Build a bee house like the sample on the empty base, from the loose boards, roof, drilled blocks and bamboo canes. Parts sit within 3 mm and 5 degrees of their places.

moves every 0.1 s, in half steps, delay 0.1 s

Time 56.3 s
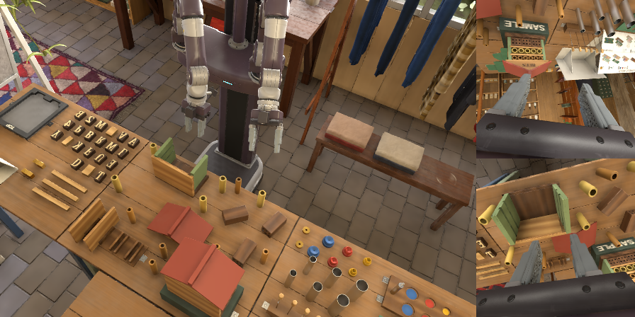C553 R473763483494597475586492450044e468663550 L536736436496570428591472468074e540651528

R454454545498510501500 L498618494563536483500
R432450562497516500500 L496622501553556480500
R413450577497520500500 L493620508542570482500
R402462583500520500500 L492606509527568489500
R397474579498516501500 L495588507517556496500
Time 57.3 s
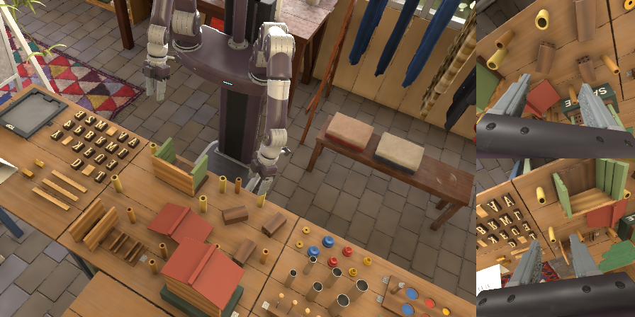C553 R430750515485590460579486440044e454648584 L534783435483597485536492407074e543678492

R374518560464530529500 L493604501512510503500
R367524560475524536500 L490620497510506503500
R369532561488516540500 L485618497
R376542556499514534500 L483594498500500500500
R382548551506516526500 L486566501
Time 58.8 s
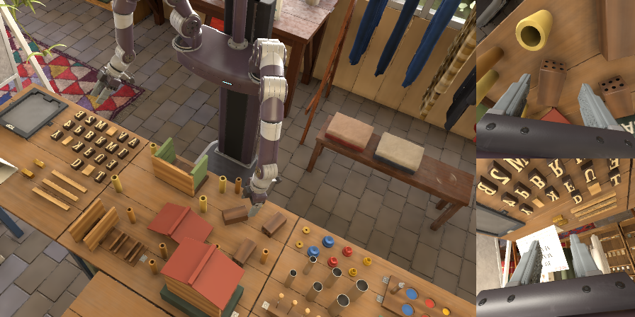C553 R367781534443571459558500419044e415674568 L530817434481598494529500404074e541705479

hold
R502498503
hold
hold
R498500501
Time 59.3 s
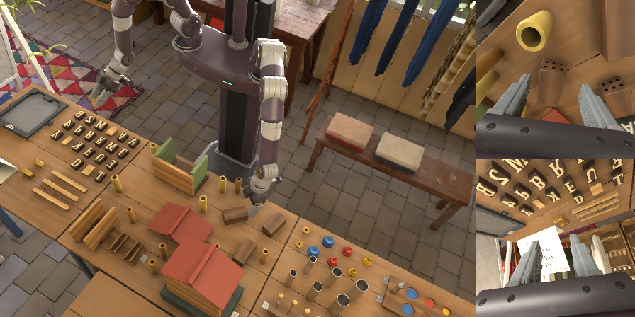C553 R367781534443571459557500418044e415674568 L530817434481598494529500404074e541705479

R500500500
hold
hold
hold
L497514505
L495530509
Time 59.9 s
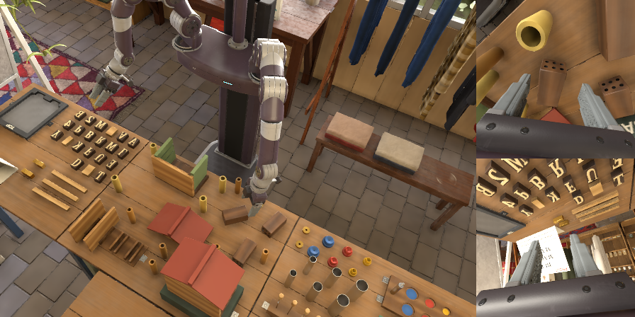C553 R367782534443571459558500418044e415674568 L530817434481598494529500404074e541706479

L492546506
L491554502500498500500
L490552500
L493540501
L496522501
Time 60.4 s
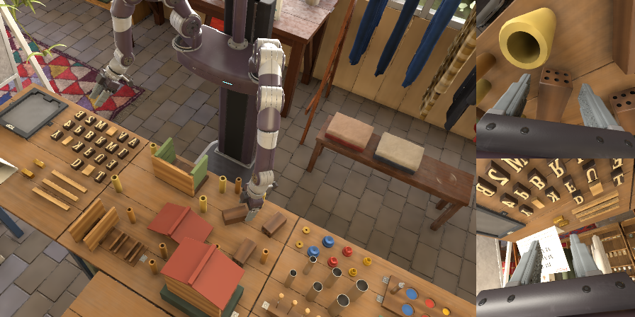C553 R367782534443571459558500418044e415674568 L527830435481598495530501405074e540717477

L498508501
hold
hold
L500498503500500500465
hold
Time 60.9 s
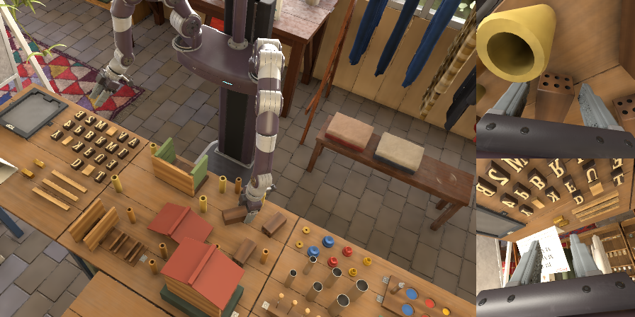C553 R367782534443571459558500418044e415674568 L527832435481598494530500405074e539718477

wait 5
L501498502
hold
hold
L500474503
L497446502497502500500
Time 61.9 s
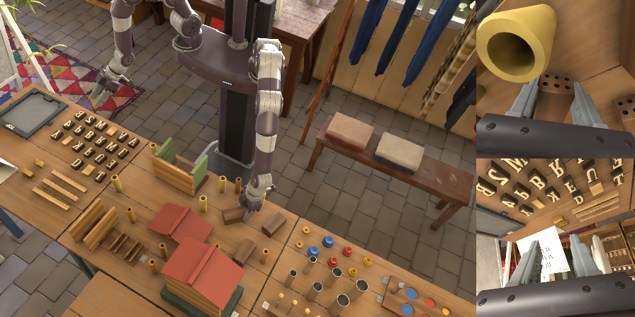C553 R367782534443571459558500418044e415674568 L527831435481598494530500405048e539717477

L485414504497504500500
L473394514497508500500
L465384523496510501500
L461386534498510501500
L464406544
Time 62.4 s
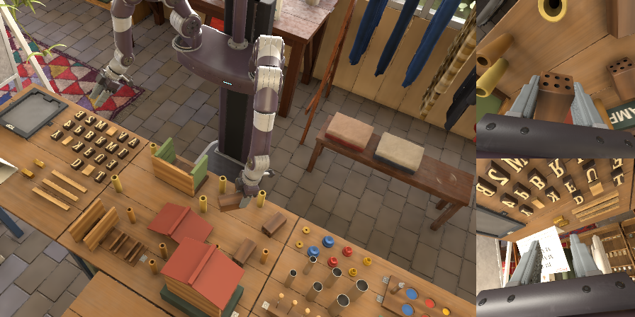C553 R367782534443571459557500418044e415674568 L520805439481598491524496403048e535692485

L468428546502504499500
L477452536
L484466531504500499500
L480466542505494496500
L470456562503486495500
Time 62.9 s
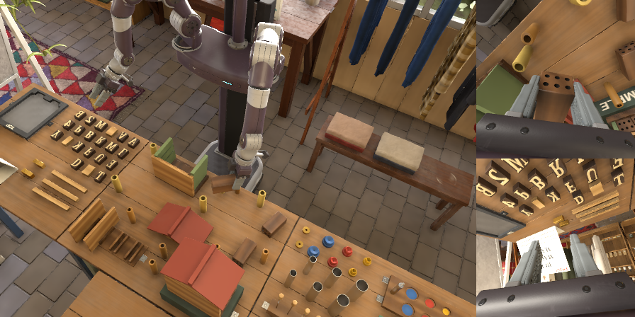C553 R367782534443571459558500418044e415674568 L514792449483598493524497403048e531679494

L463454586503476490500
L458458605501470489500
Re501500502 L453472611497472492500e457448562
L452486613493478498500
L456502602489494506500
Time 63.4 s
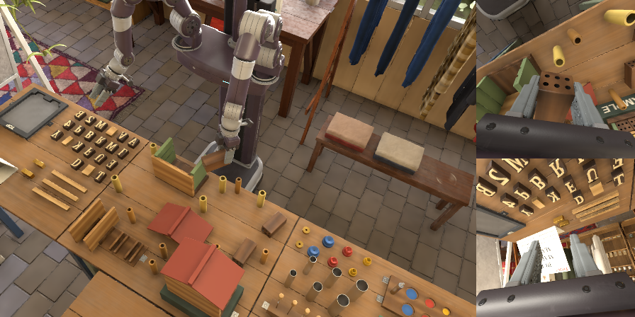C553 R367781534443571459557500418044e416674568 L502783474491599486545492411048e521665510

L457514591486508511500
L459524586489508512500
L455542592496498511500
L455556585502488509500
L461560564508478507500
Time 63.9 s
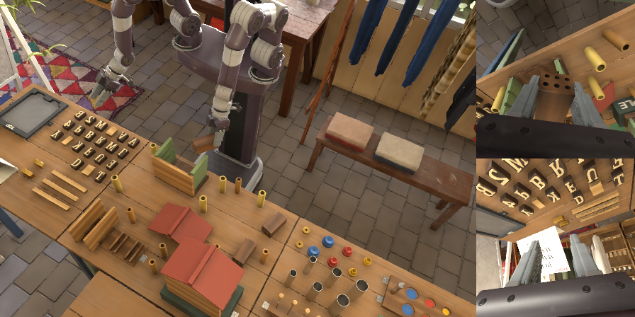C553 R367781534443571459557500418044e416674568 L491793497484596479547488412048e515672525

L472550538509474505500
L482536519508480504500
L489528509507482502500
L489538506507476502500
L486554498505468503500
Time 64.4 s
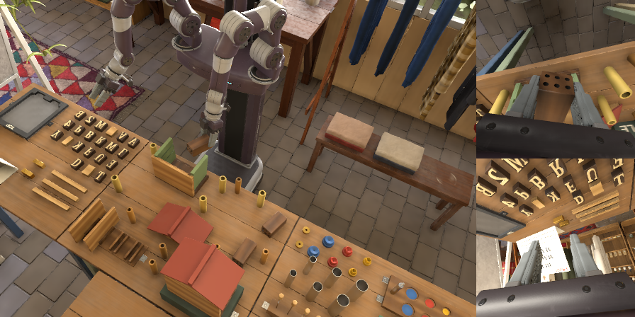C553 R367782534443571459558500418044e416674568 L486805502486598483564496423048e508682525

L483570485505458503500
L483570478504458505500
L488556479501466504500
L496534485501478504500
L499514493
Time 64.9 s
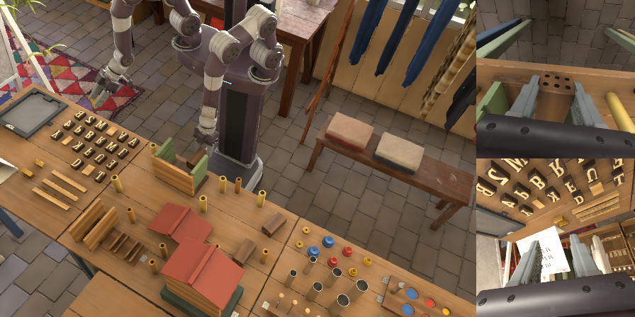C553 R367782534443571459558500418044e416674568 L482821498489598482585500447048e501697519

hold
hold
hold
hold
hold
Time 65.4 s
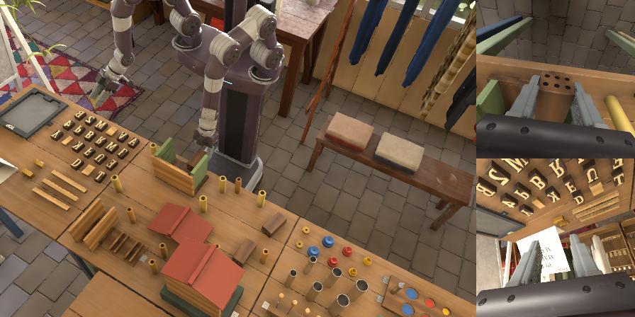C553 R367782534443571459558500418044e416674568 L482821498489598482585500448048e502697519

hold
L503498500
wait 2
L500508490
L497520480502500503500
L496526473504502505500
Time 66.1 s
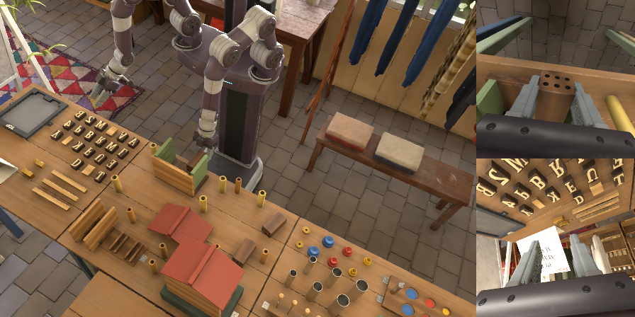C553 R367782534443571459558500418044e416674568 L481823495488598483585501447048e502700518

L496522473
L498514478500500503500
L500508484
hold
L504502499500500500510
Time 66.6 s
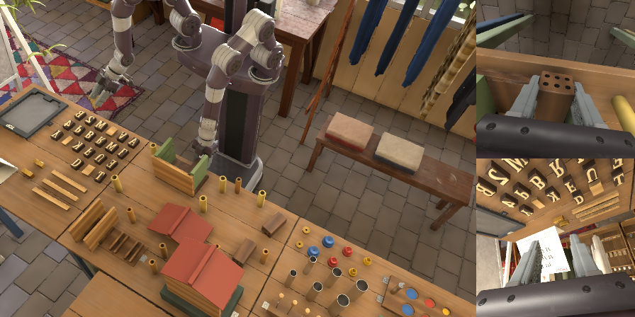C553 R367782534443571459558500418044e416674568 L480827490486598484585503447048e504705515

L503502500
hold
hold
hold
hold
L515490522
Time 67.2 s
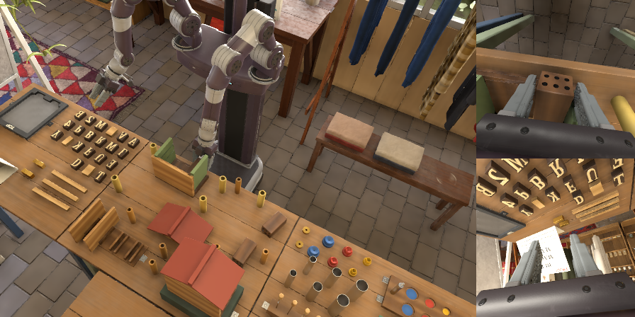C553 R367782534443571459558500418044e416674568 L481827490486598484585503447058e504705515

L528478542500500500516
L539454548499506498500
L546436545498510497500
L542436528496510498500
L539444510496508498500
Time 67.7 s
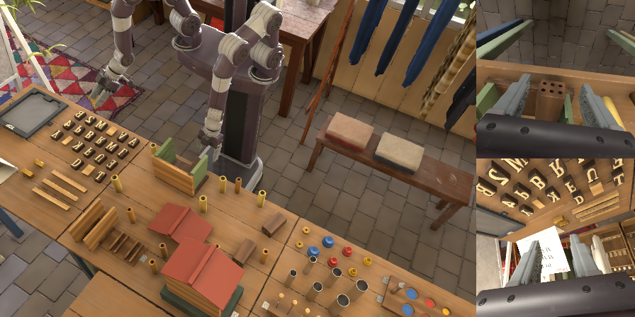C553 R367782534443571459558499418044e416674568 L489817500487598483582502443074e512693525

L536456500496506498500
L535462493496504498500
L555458482494502499500
L573450470493498501500
L569460471493496501500
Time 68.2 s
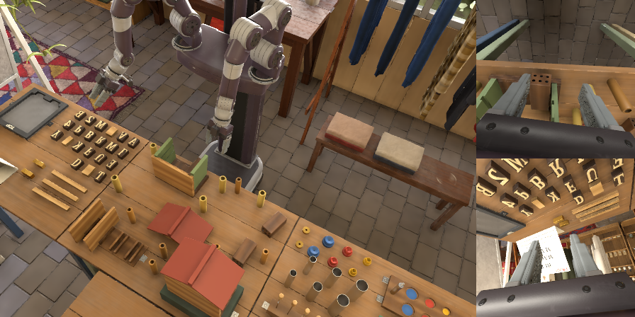C553 R367782534443571459558500418044e416674568 L500805497486597479580499440074e525683530

L547480478e523484497
L528486478496498501500
L522482473494496505500
Re496498498 L525486477495496507500e496472450
L529490482496498508500e498474443
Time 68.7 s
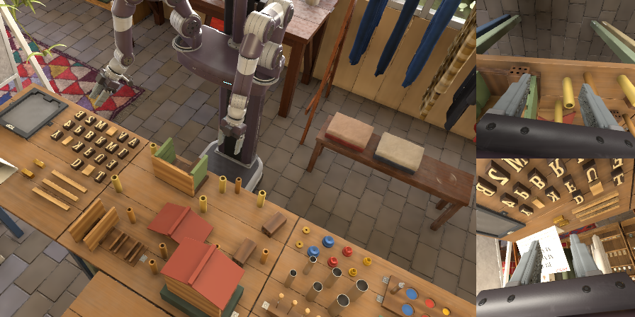C553 R367782534443571459558500418044e417675569 L510800492487596475582496443074e529679528

R500496500e491496495 L528498490501498507500e501484443
Re501504502 L530500486500496503500e512494473
L547492473497494505500
L575490450493490511500
L594494428492490516500
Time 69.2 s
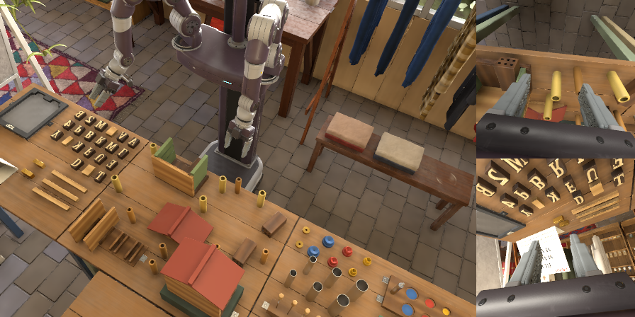C553 R367782534443571459558500418044e416674568 L519798486481594472584501446074e535676515

L600502417491494520500
L593508421489498519500
L580512431490502516500
L558510451490504510500
L538506470492504506500
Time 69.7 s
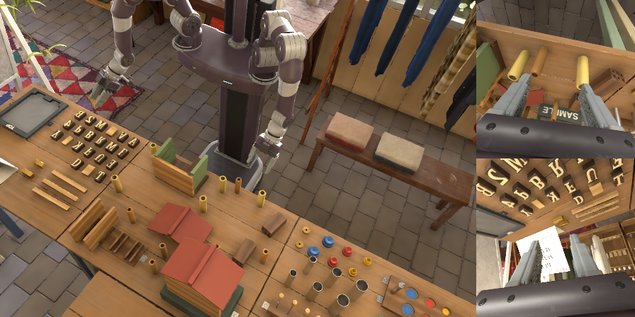C553 R367782534443571459558500418044e416674568 L541799466467588465584511447074e558681500

L535508470494506505500
L546516455492510503500
L563528437490516503500
L577538423487520503500
L580548418486520498500
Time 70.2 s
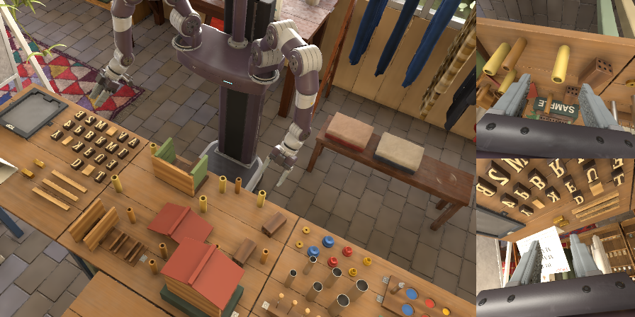C553 R367782534443571459558500418044e416674568 L554804454459583463577510437074e571692493

L576556416485514494500
L559556427487508493500
L539548446489502493500
L519532467493498495500
hold
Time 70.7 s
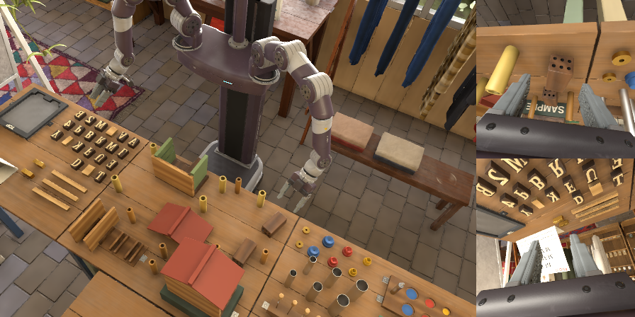C553 R367782534443571459558500418044e416674568 L569818435457581459571502429074e579711487

L500500497
hold
hold
hold
hold
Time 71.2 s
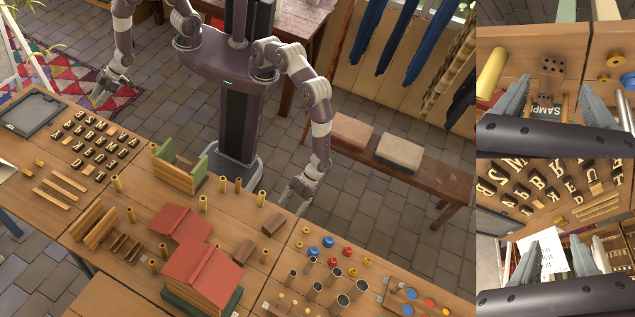C553 R367782534443571459558500418044e416674568 L570819434459581458571500430074e578711487

L497498502
hold
hold
hold
L492510499497500500500
L483524495496502501500
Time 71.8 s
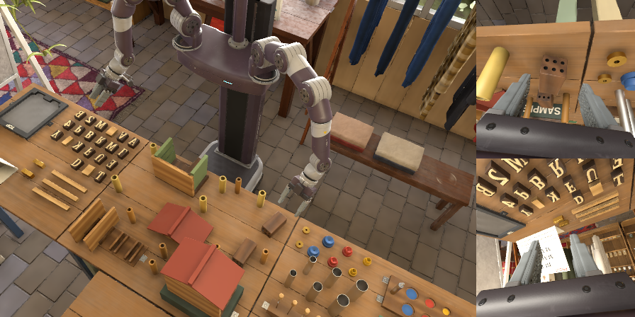C553 R367782534443571459558500418044e416674568 L569820434459581458571500430074e578712487

L476540489
L474546480
L475542479
L482532484
L490518490
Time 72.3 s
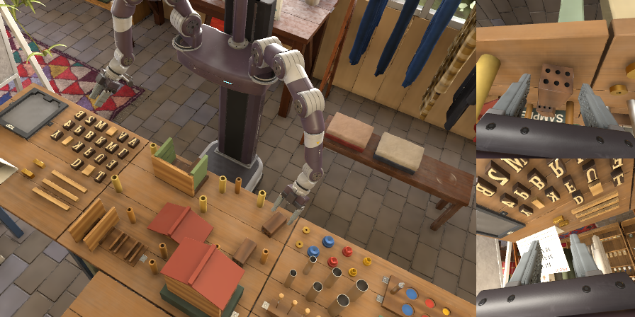C553 R367782534443571459558500418044e416674568 L563831429458580458571500429074e574723484

L496506498
L498500501
hold
hold
L501498502500500500465
hold
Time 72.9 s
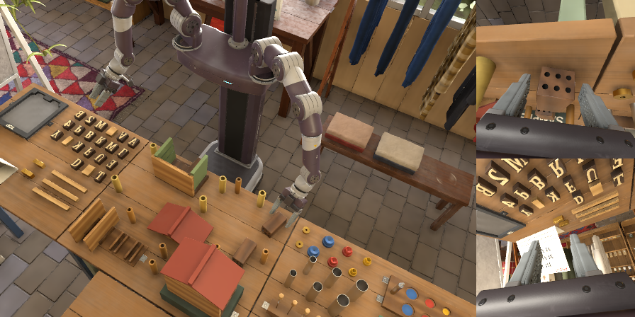C553 R367782534443571459558500418044e416674568 L562832429458580457571499429074e573725483

hold
hold
hold
hold
L498472504
L497444505
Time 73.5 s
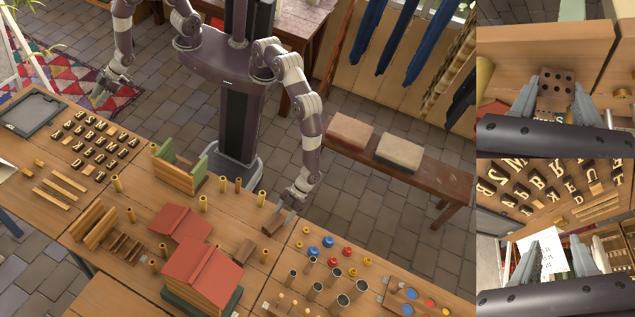C553 R367782534443571459558500418044e416674568 L562830429458580457571499429048e573723483

L493410508
L487386513498500501500
L479380522499496506500
L474388528501492507500
L474418526501492507500
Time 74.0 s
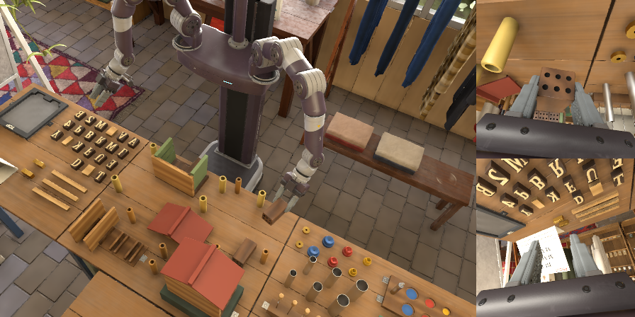C553 R367782534443571459557500418044e416674568 L559804433459579455574500432048e570697488

L478444520501494507500
L479458519502492509500
L477454523502490509500
L462438538502484512500
L447424555502476516500
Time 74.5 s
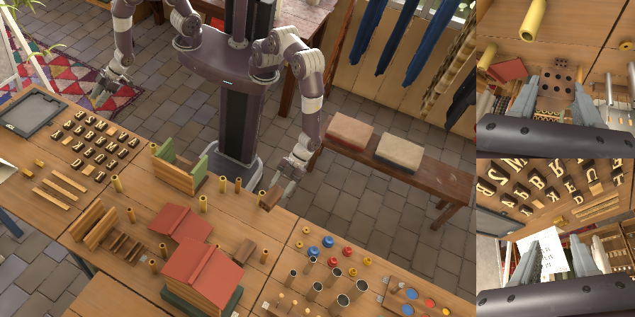C553 R367782534443571459557500418044e416674568 L552790439458577451580506440048e566683494

L432420569505472519500
L423428577506472521500
L417442582508474517500
L415454583508476514500
L412466585509480511500
